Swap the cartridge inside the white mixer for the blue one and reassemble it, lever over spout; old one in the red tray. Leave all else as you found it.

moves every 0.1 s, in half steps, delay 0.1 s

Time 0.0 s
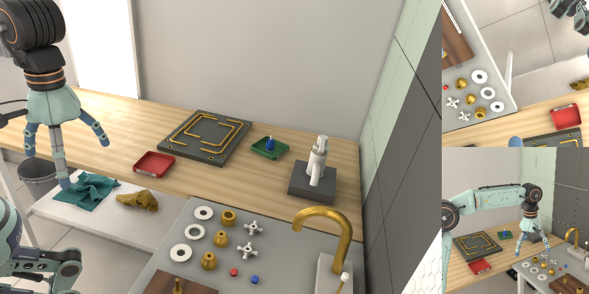C534 R424594374500600499467501594142t500418647i571541647m429541647e350541419

hold
R500496500
R500486500e498486499
R500474500e497472498
R500462500e498460496
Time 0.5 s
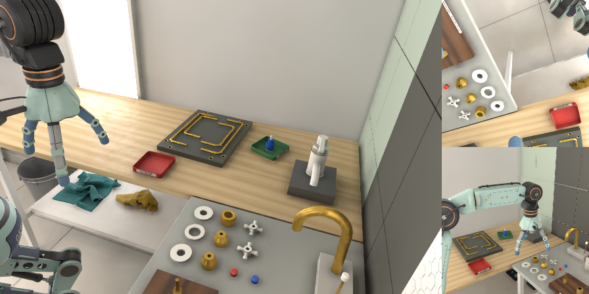C534 R424592374500600499467501594142t500418647i571541647m429541647e350540419

R500452500e498458496
R500446500e499458497
R502448501e499460497
R502460501e499460497
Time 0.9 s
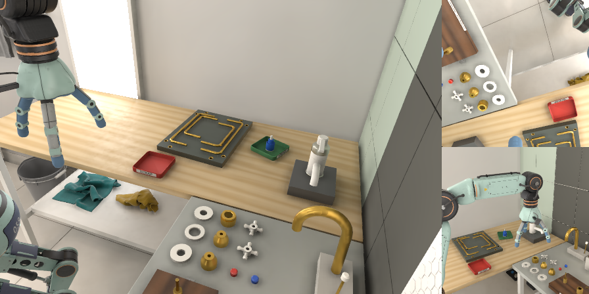C534 R424581374500600499467501594142t500418647i571541647m429541647e349531418

R500462500e498460499
R500458500e498458499
R500458500e498456499
R500456500e498456499
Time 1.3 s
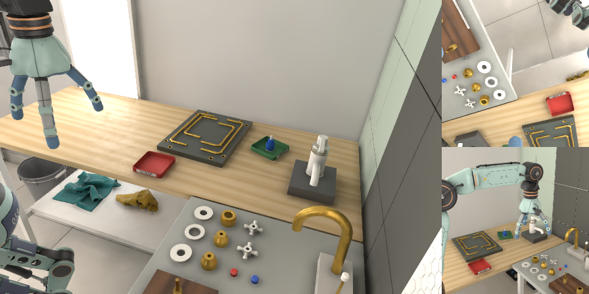C534 R424572375500600499467501594142t500418647i571541647m429541647e349523418

R500456500e498454499
R502458501e498454499
R502458501501500498500e498452499
R501458498e498450499
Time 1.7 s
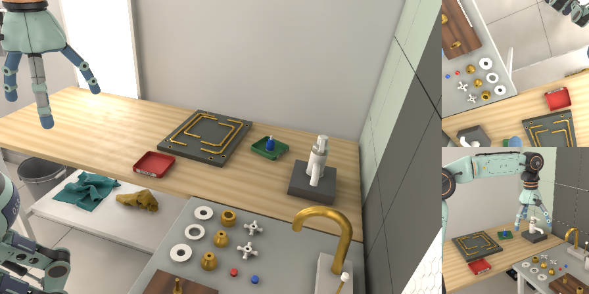C534 R424563375501600499467501594142t500418647i571541647m429541647e349513417

R501466498e498450499
R500476500499500502500e498450499
R499488502e498468499
R500500500
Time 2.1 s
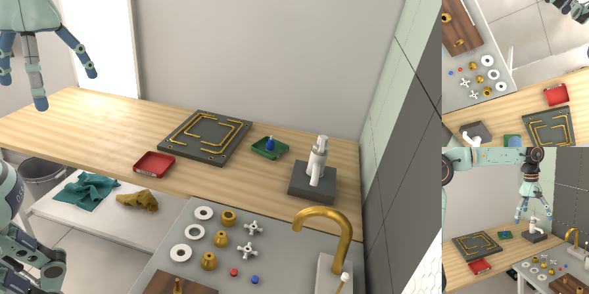C534 R424556374501600499467501594142t500418647i571541647m429541647e349502417

hold
hold
hold
hold
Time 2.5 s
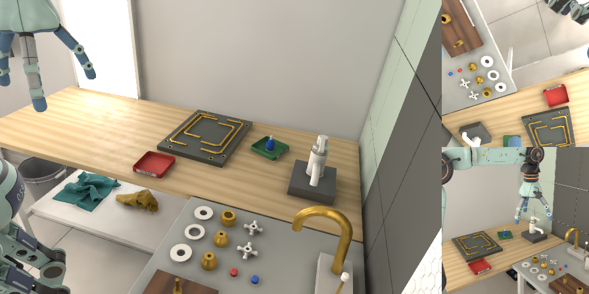C534 R424556374501600499467501594142t500418647i571541647m429541647e349501417

B501499502
B505496509
B510492519
B516488530
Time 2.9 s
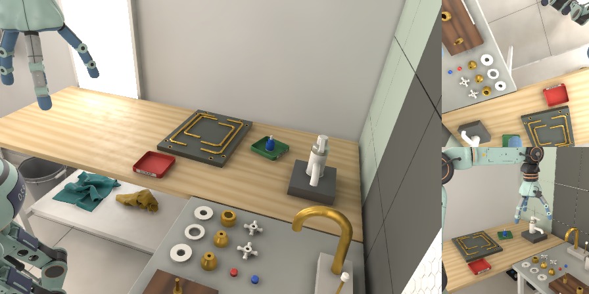C534 R426556376501600499466501594142t500418647i571541647m429541647e350501417

B521484539
R504500500 B525481548
B530478556
B533475563
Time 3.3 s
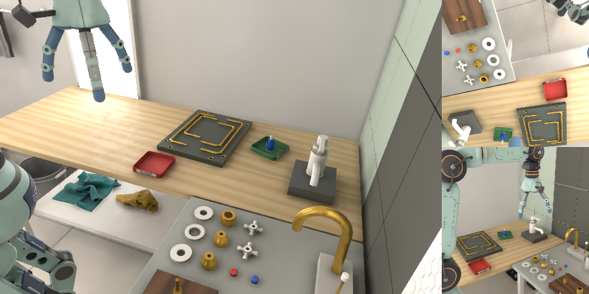C534 R443556385501600499454501589142t500418647i571541647m429541647e360501416

B537473569
B539472573
B541471576
B543470579
